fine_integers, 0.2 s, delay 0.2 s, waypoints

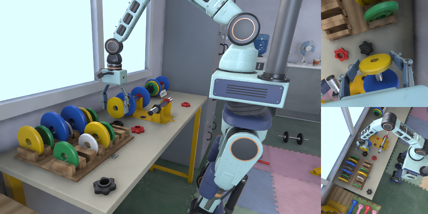R 532 66 64, 0 0 -100, 100 -3 0, 104. Base. Camera 25 828 377, 33 -89 -31, -93 -36 5
53247,6649,6419,-22553,-21869,8,10360,0,0,0

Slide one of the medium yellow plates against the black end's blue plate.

53160,6526,6646,-22630,-21765,21,9051,-40,-3,0
